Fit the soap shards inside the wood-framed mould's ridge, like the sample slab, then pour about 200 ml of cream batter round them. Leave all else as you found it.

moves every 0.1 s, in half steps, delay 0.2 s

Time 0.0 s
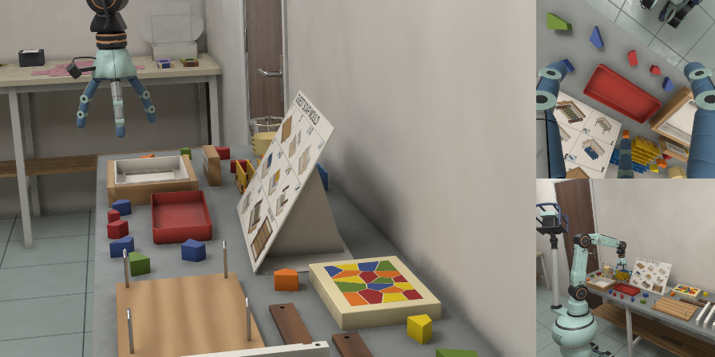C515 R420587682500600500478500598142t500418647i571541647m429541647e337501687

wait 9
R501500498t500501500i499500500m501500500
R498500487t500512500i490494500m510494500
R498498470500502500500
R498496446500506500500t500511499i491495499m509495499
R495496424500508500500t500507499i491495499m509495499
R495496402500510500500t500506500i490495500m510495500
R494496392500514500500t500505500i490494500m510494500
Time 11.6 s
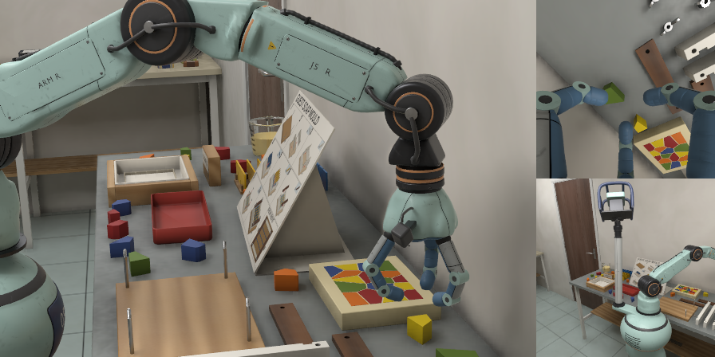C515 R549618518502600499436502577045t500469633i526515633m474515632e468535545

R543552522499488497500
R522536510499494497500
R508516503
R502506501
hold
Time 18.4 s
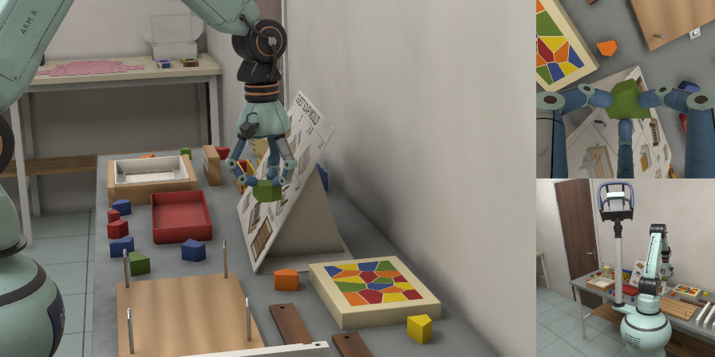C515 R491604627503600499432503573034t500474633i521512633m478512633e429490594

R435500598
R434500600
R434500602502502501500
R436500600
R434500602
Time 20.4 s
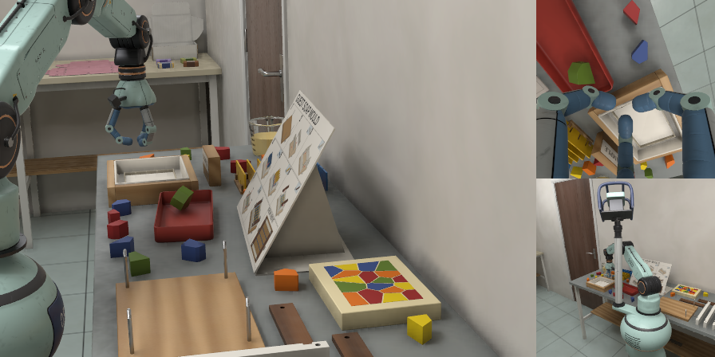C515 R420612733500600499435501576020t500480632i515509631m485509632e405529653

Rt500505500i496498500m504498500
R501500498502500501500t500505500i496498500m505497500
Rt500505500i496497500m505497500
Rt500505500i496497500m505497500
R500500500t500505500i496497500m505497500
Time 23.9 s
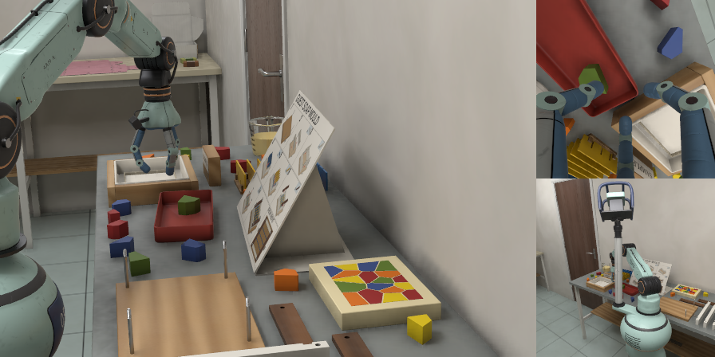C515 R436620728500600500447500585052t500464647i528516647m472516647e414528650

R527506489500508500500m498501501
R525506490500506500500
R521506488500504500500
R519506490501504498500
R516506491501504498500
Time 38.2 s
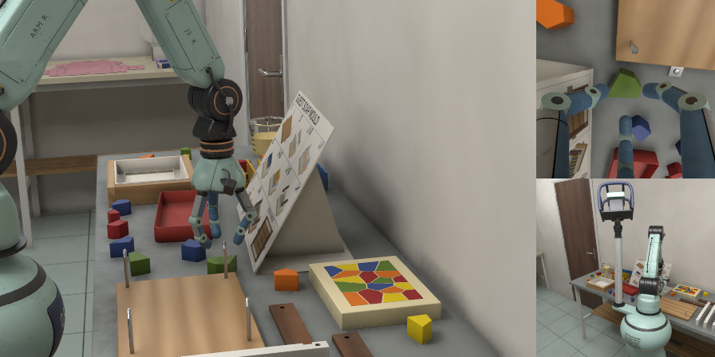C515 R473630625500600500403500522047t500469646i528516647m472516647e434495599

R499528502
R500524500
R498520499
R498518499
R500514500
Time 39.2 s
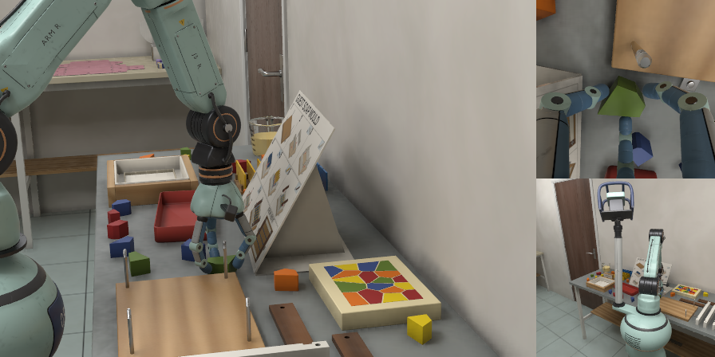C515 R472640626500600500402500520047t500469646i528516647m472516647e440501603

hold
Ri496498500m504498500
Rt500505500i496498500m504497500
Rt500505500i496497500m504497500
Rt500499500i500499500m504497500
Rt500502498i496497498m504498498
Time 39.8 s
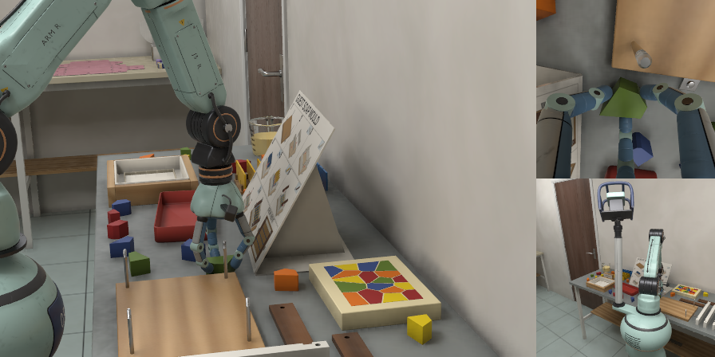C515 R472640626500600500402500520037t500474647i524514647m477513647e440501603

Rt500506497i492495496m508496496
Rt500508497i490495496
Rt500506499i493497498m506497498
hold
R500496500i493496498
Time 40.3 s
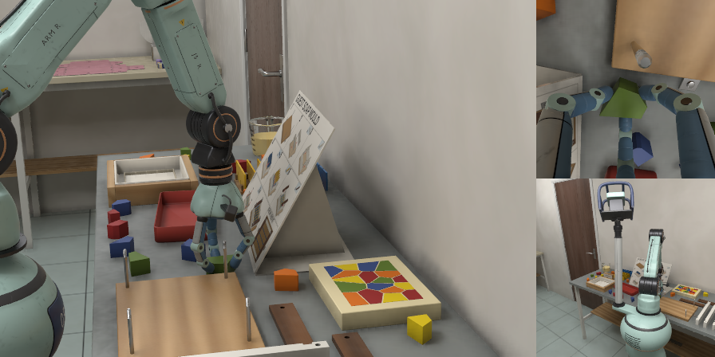C515 R472640626500600500402500520036t500475646i523513646m478513646e440501603

R500492500t500505498
R500484500
R500478500
R500472500
R499466502
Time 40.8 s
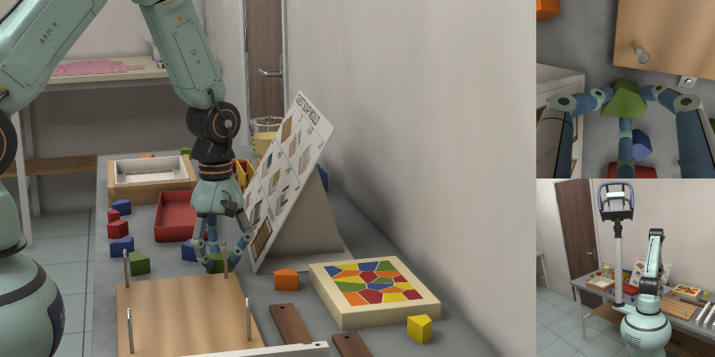C515 R472638626501600500402501520036t500475646i523514647m478513647e439500602

R500464500
R500466500t500506498i492494497m508495497
R500480500t500507497i491494496m509495496
Rt500508497i490494496m509494496
hold
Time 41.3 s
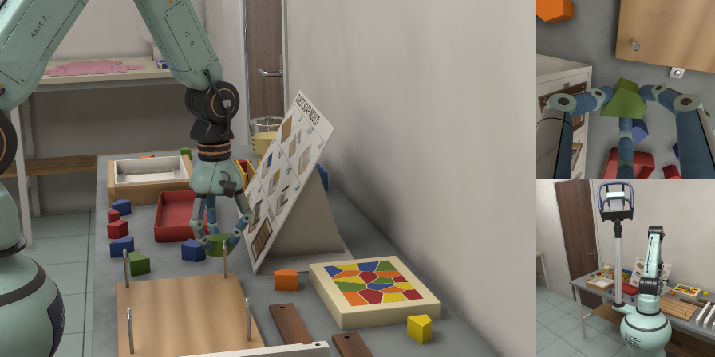C515 R472629626501600500402501520036t500475646i523513647m478513646e433494599

R500500500
R500496500
R500486500499508504500
R501474498499520508500
R501458492497536514500
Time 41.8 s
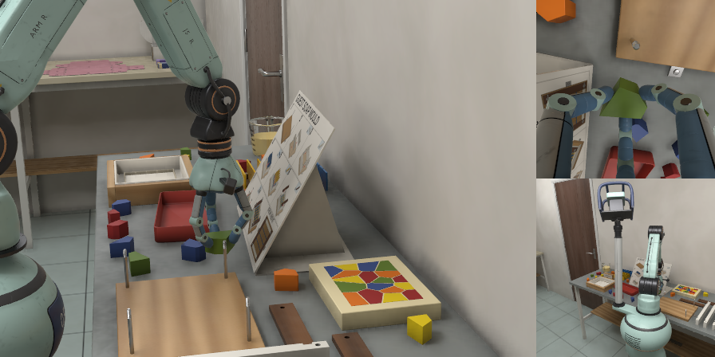C515 R472627626499600500403499522035t500475646i523513647m478512646e433494598

R500448483493548519500
R499448474489558524500
R499456468487562525500
R497464461484568526500
R495474454480568527500
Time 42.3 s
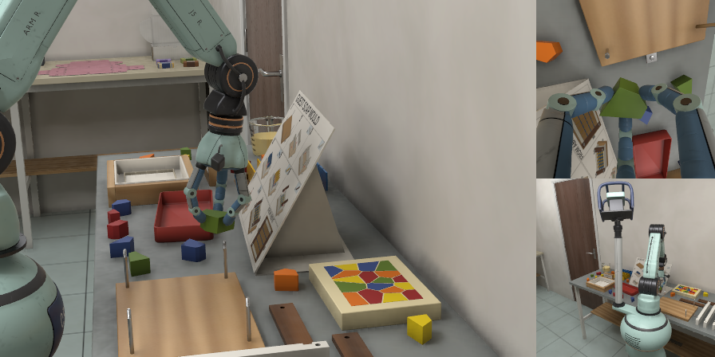C515 R471616621483599498421488560035t500475646i523513647m478512646e431491594

R496480452475568527500
R495486454471566528500
R495492454467562526500
R494496451463564527500
R494500451458564527500
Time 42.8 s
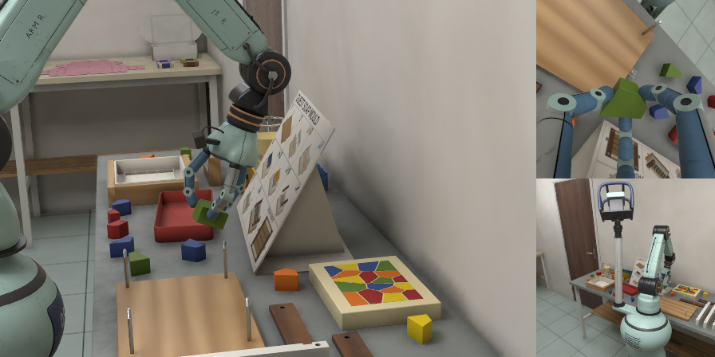C515 R469609607455589495481496598035t500475646i523513647m478512646e439495589

R494502451454560526500
R494504451451558525500
R494508451449556524500t500506498i492494497m507496497
R495512449444552525500t500505498i493495497
R495514449442548526500m506497498
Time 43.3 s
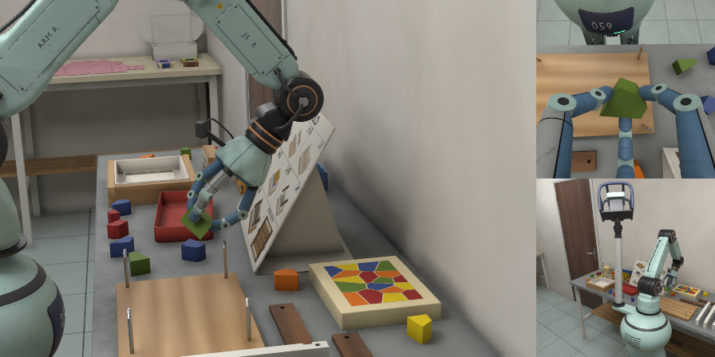C515 R467609594431572493534540585035t500475646i523513647m478512646e450504585

R492520450440546525500
R492528452439542523500
R494536457439536523500
R494544464439532521500
R495550473445526518500t500506498i492495497m507496497
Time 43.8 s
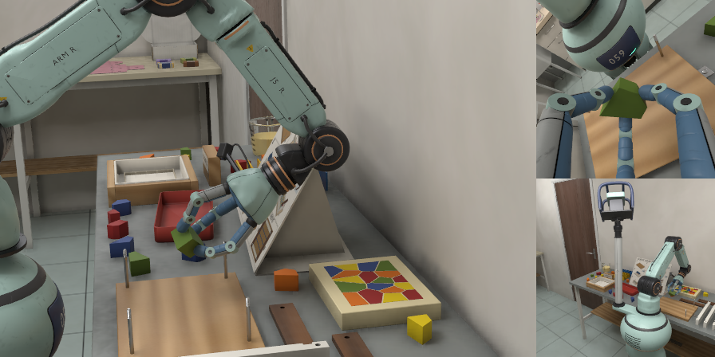C515 R465615580414550491545584531036t500475646i523513647m478513646e463519580

R497554480452522517500t500507498i491494497m508495497
R498546489464514512500t500508498i490494496m509495496
R498534495474508508500
R498518499
hold
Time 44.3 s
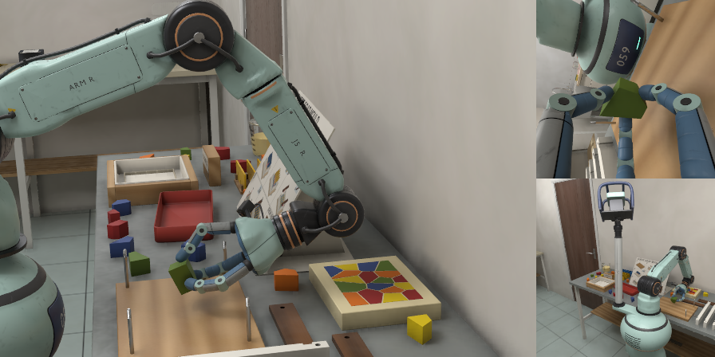C515 R464627576406534491535593487035t500475647i523513647m478513646e472537578

hold
R500510500499502502500
R500518500497504503500
R500520500
R499518502
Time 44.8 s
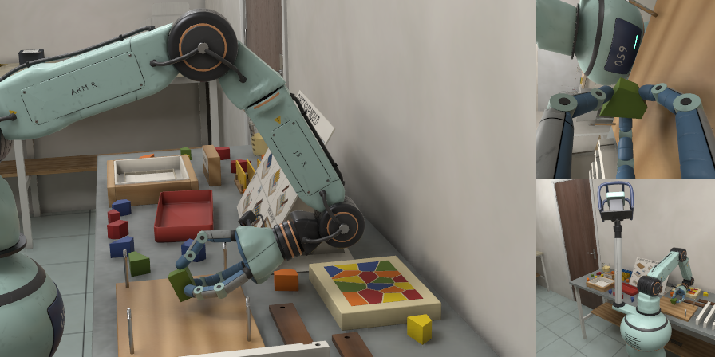C515 R464630576406532491533593484035t500475647i523513647m478513646e473540578

R499514502
R500512500
R500510500
R500506500
hold
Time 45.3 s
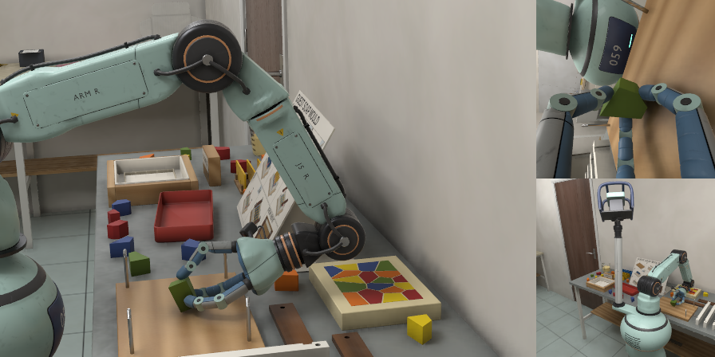C515 R464634576406532492533593484035t500475647i523513647m478513646e474543578

Rt500506498i492495497m506496498
Rt500502499i497498499m502499499
Rt500499500i501501500m499501500
Rt500497500i503502500m497502500
Rt500495500i505503500m496503500
Rt500494500m495503500
Rt500496500i505503500m497502500
hold
Ri504504500
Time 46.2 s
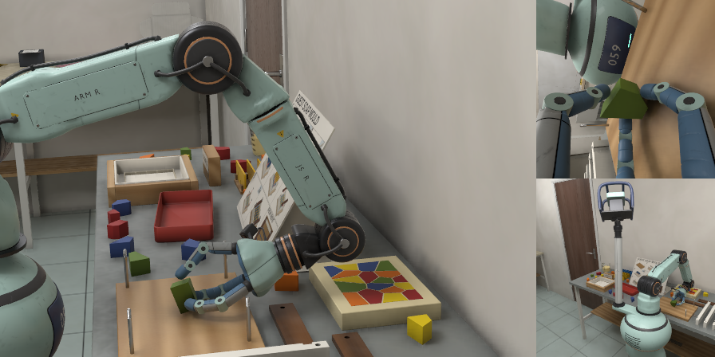C515 R464634576406532492533593484046t500468647i526514646m473515646e474543578

hold
R500502500499500502500t500501500
R502502501i504505501
R504502501
R506500502i503506501
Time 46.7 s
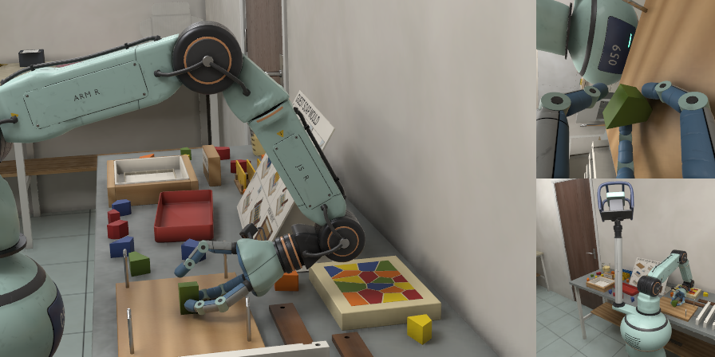C515 R464634576406532492533593484048t500468647i528514646m472516646e475543578

R506500500i503506501
R506502500i503506501
R506502500i502506501
R506500500
R506500500i502507501
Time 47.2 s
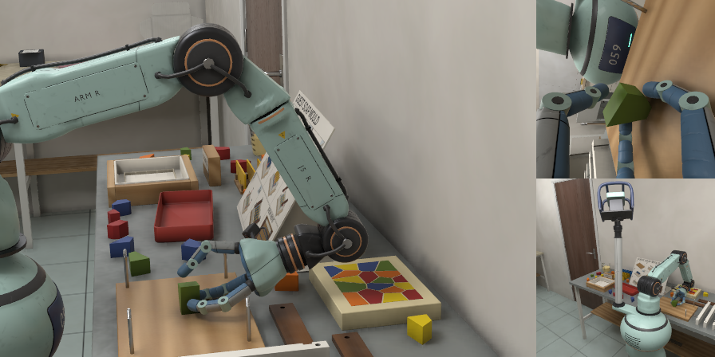C515 R465634576405531492532593484048t500468647i529515646m472516646e475544578

R508502501i501506501
R508502501i501506501
R508500501
R510500502
R512500502i500505500
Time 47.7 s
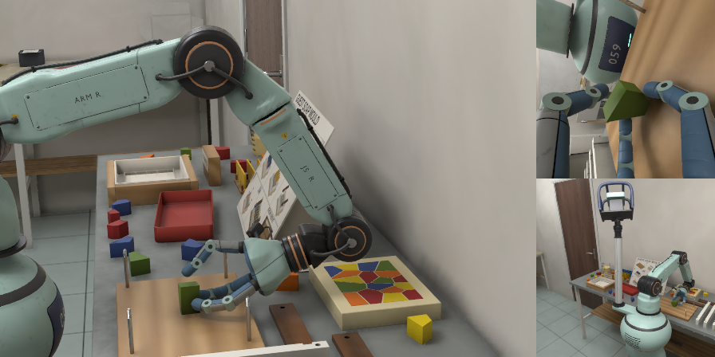C515 R467634576405531492532593484049t500468647i530517647m472516646e475545578

R516496502
R521490501
R523480502i500502500
R521464501i499497499
R518454502i498495499
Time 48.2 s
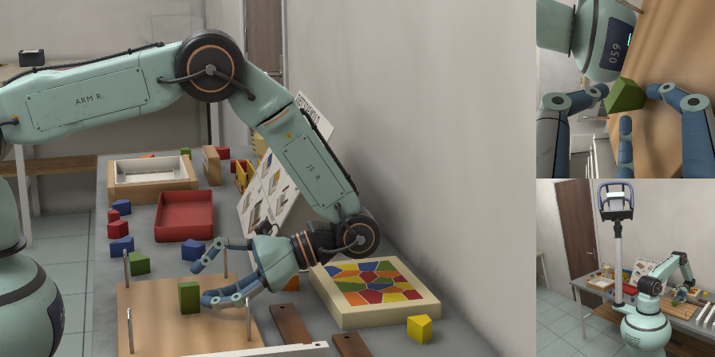C515 R471632576405531492532593484050t500468647i529521647m472516646e475546578

R510468502
Ri499497500
hold
hold
R500496500495504492500t500503499i497498499m503499499
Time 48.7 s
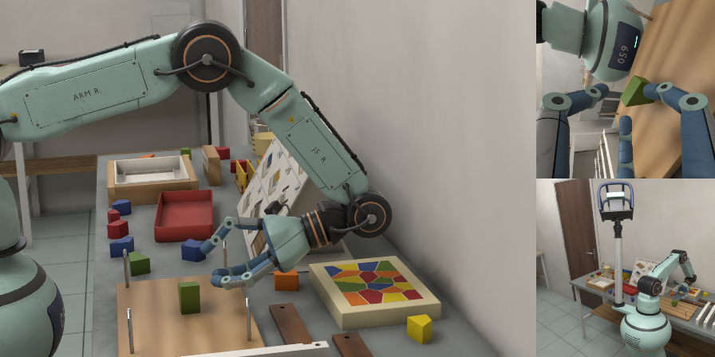C515 R474624577405532492533593484048t500468647i528517646m472516646e474543578

R498490499488508481500t500501500i499499500m501499500
R490484498478516467500
R484482498469526455500
R482482498465536445500
R480486497466544441500
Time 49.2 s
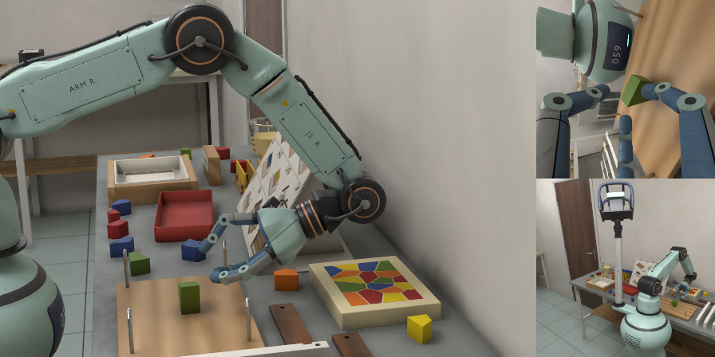C515 R473623577412548495547583469045t500470647i527515646m473515646e468527576

R478488496470552440500
R478490496475556440500
R476492496480562442500
R475494498488564445500
R475494498496560452500
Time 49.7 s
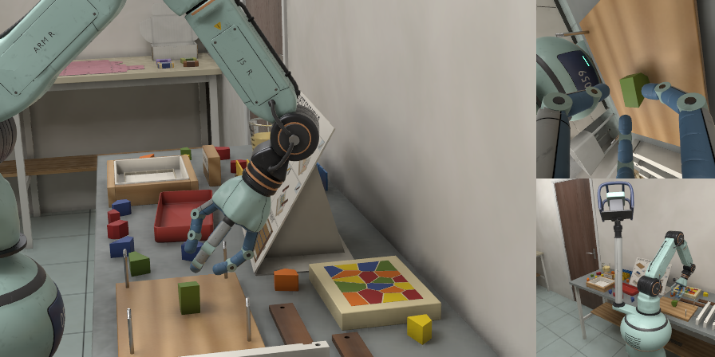C515 R468621576452587509554538425045t500470647i527515647m473515646e443496572

R475496498500552460500
R480498497502538471500
R486498497502526482500
R494500498501512492500
hold
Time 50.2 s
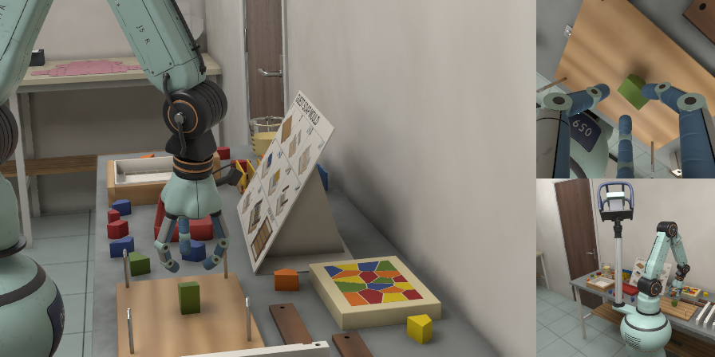C515 R463620576493598520525521405045t500470647i527515647m473515646e425485570

hold
hold
R496512505
R495524509
R497530509502498501500
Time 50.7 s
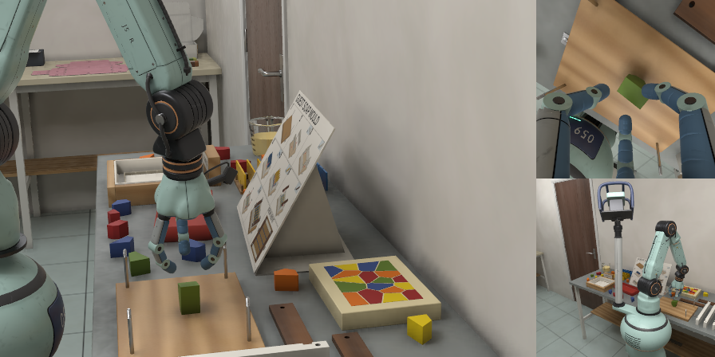C515 R463621576497598520520521404045t500470647i527515647m473515646e424484570

R499526508
R501522504
R499520504
R499518504
R499514502
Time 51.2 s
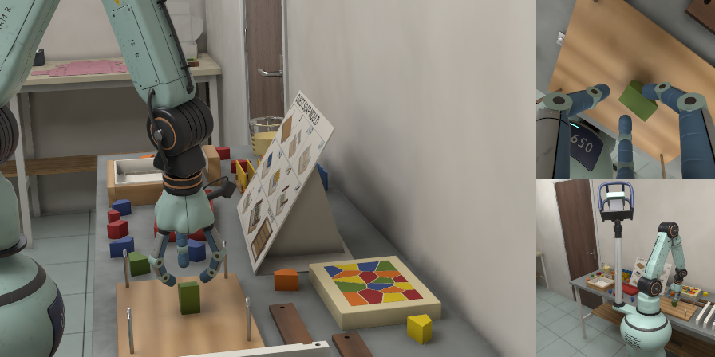C515 R462628578497598521521522405045t500470647i527515647m473515646e431488570

R499508502
R499506502
hold
hold
hold
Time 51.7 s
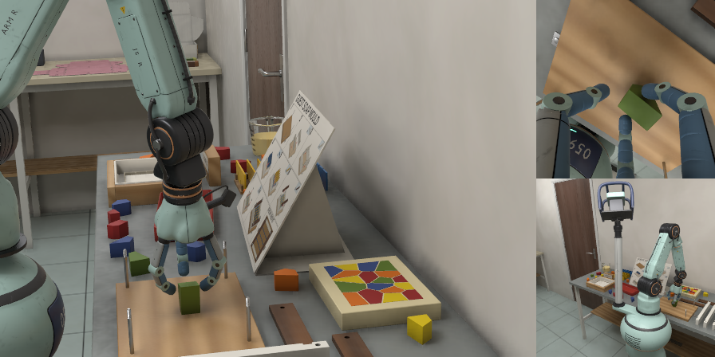C515 R462631579497598521521522405045t500470647i527515647m473515646e433489570

Rt500506500i491495500m509495500
hold
Rt500506500i496497500m505497500
Rt500506500m500501500
Rt500502499i495498498m504499498
Rt500504498i491496497m509496497
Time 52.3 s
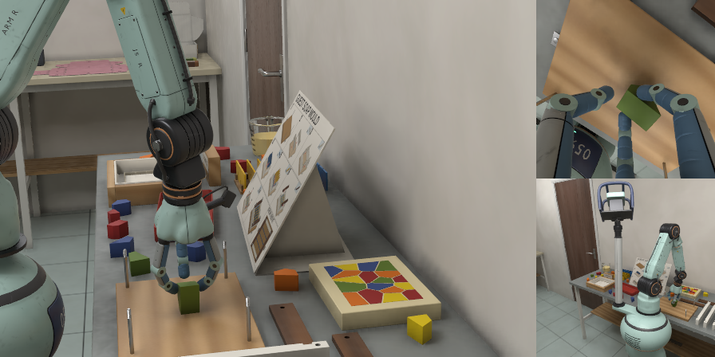C515 R462631579497598521521522405033t500476647i522512647m478511647e433489570

Rt500505497i489494496m511495496
Rm510495496
hold
Ri490498496
hold
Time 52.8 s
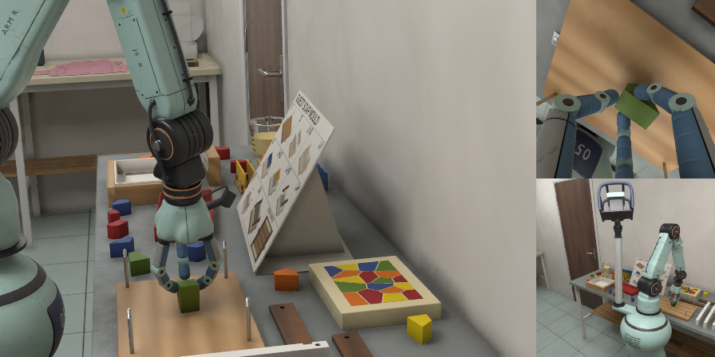C515 R462631579497598521521522405025t500483644i521508646m479508646e433489570

hold
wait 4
R500498500
R500494500
R500488500
R500482500
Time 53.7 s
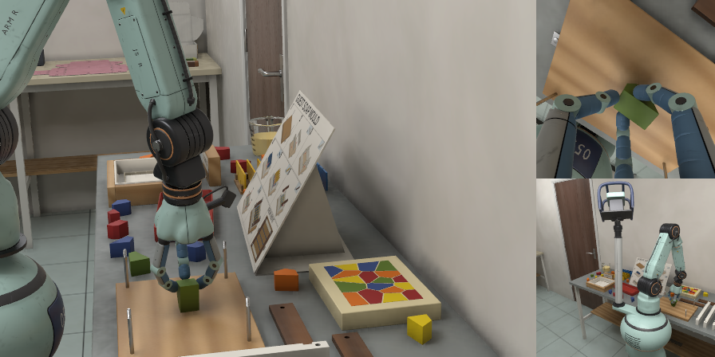C515 R462630579497598521521522405025t500483644i520508646m479508646e433489570

R500476500
R500472500
R502470501
R502470501
R500478500
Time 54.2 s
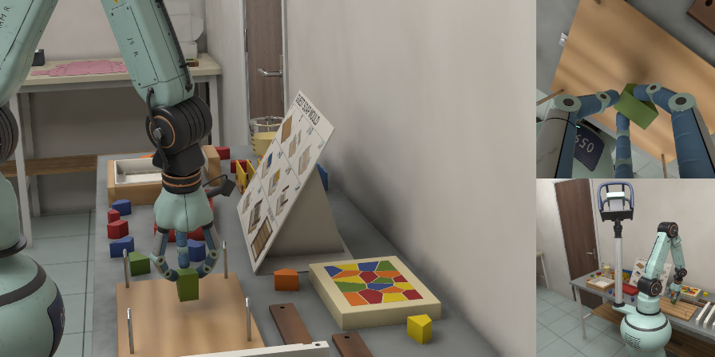C515 R462624579497598521521521405025t500483644i520508646m479508646e426485570

R500490500
R500498500
hold
hold
R499486502496496499500
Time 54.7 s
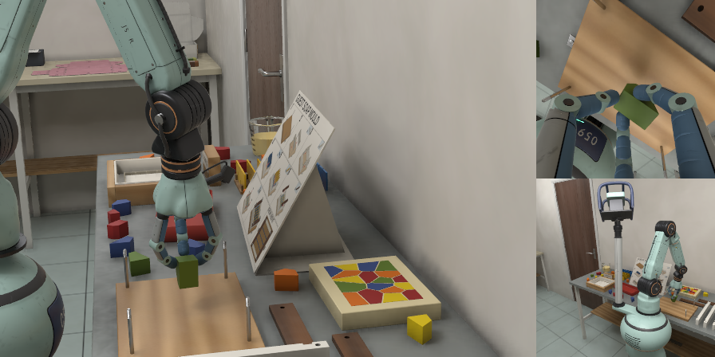C515 R462621579497598521521521405025t500483644i520508646m479508646e423484570

R502470507492490497500
R503460520491484497500
R506460536486478497500
R506464553481472500500
R510470567477464500500
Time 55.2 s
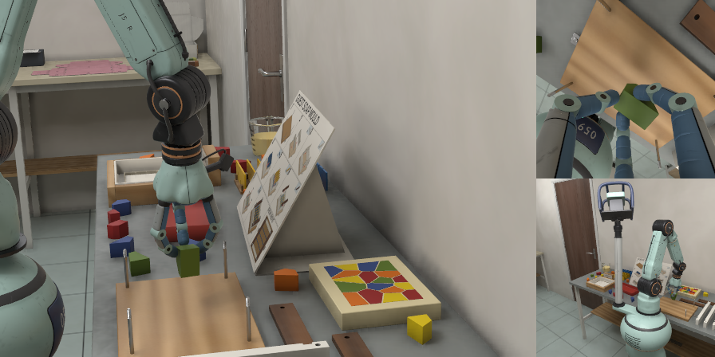C515 R462614581497599515530515406025t500483644i520508646m479508646e415480574

R513478581472454501500
R514486592466444505500
R515496599462438510500
R517504602459436515500
R514512596462440518500
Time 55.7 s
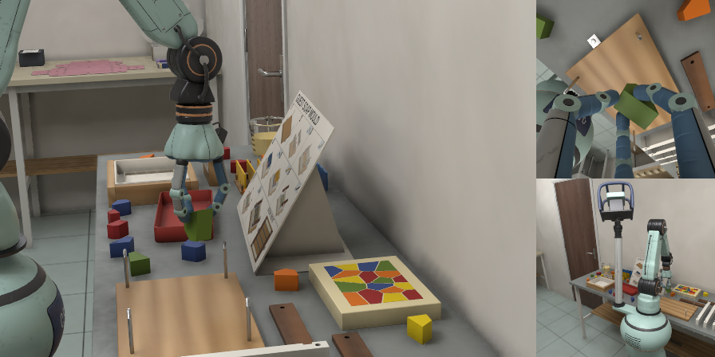C515 R465608601495599486567493426025t500483644i520508646m479508646e418483587

R511518587467446520500
R510528574471454521500
R507536562473462522500
R506544549477468522500
R506552543478470520500
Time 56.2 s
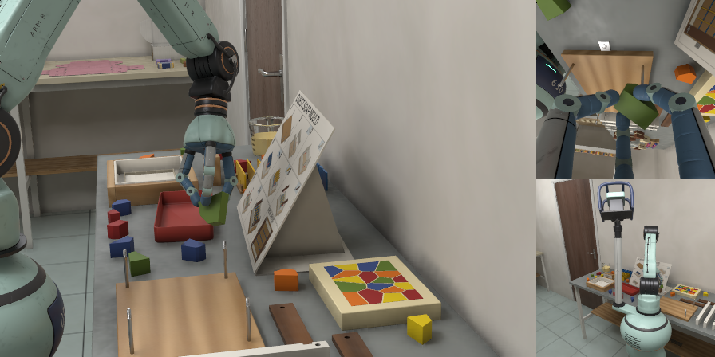C515 R468611623494588453594489468025t500483644i520508646m479508646e429496608

R505560534480472520500
R503562522482476519500
R500554511488484515500
R501540504493490508500
R500520500
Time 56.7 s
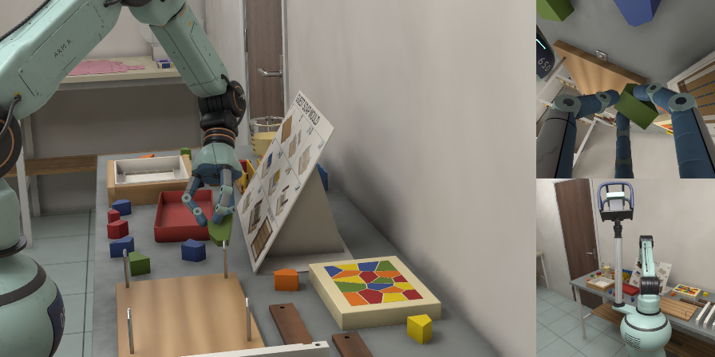C515 R470627633494574433600506498025t500483644i520508646m479508646e439519629

R498508499500498500500
hold
hold
R503506503500498500500
R504514508499496502500
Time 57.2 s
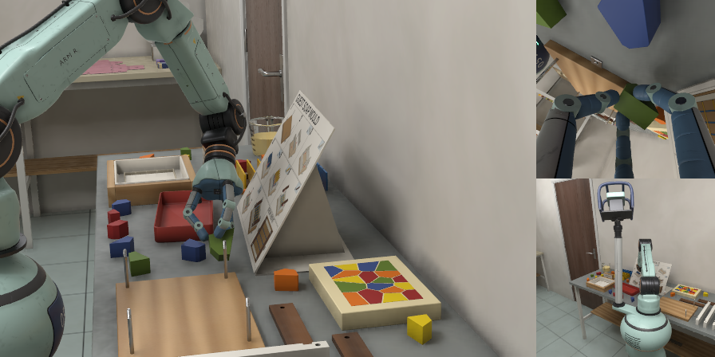C515 R470631633494573432600509501025t500483644i520508646m479508646e439521630

R502518505
R499518502
R500514500
R500510500
R500508500
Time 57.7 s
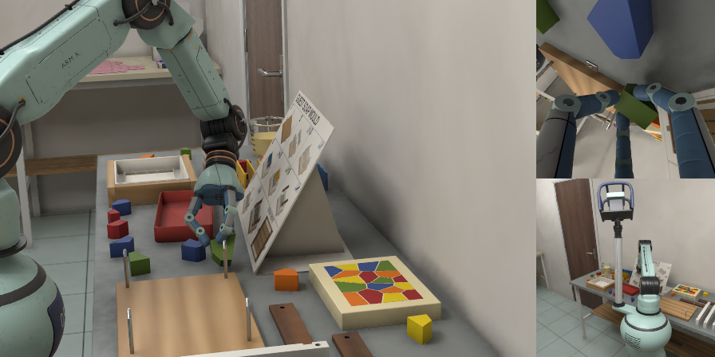C515 R470635634495572431600510502025t500483644i520508646m479508646e440525632

R500506500
hold
R500502500t500499500
R498500499t500497501i494500498m506500498
R496500499t500492502i500504500m500504500
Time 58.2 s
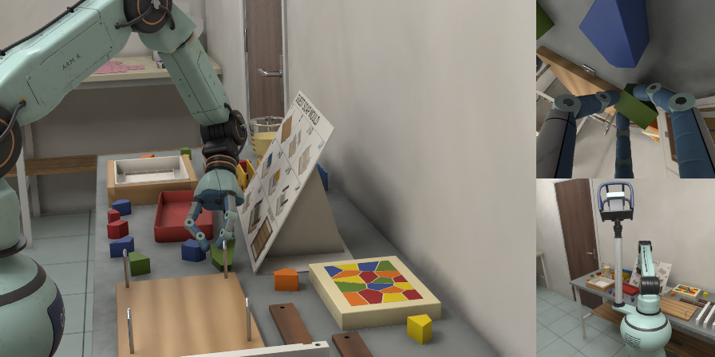C515 R470636634495572431600510503025t500483644i520508646m479508646e440526633

R496500499t500489503i505507501m496506501
R496500501i505507501m495507501
R495498502i505506500m496506500
R497498503498500499500t500498500i502502500m498503500
R499500504m499500500
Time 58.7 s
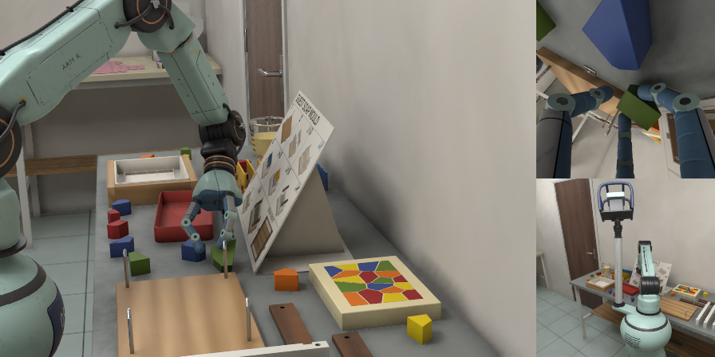C515 R469636634495572431600509503038t500473647i524513647m476513647e440525633

R499500504m500499500
R499500504
R499500504
R498500506
R499498508
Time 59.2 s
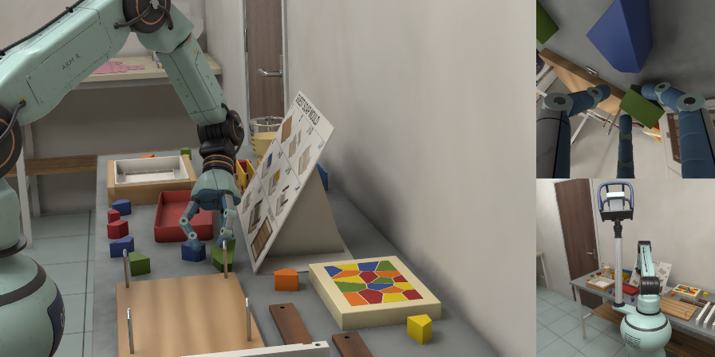C515 R469636635495572431600509502044t500471647i526515647m474515647e439526633

R499498508
R498500506
R498498506
R499498508
R498498512
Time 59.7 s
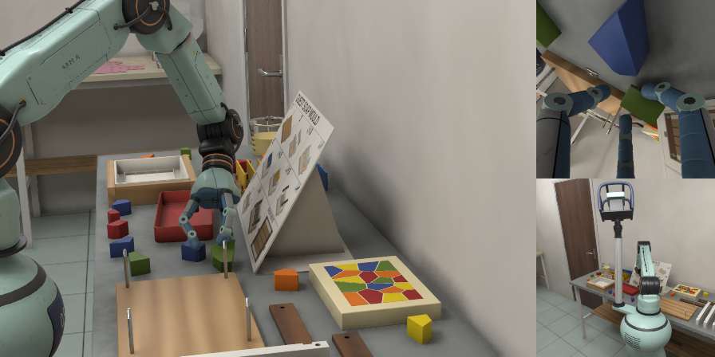C515 R468636637495572431600509502044t500471647i526515647m474515647e439526634

R496496516
R497488520
R496480522
R496464522
R498454518
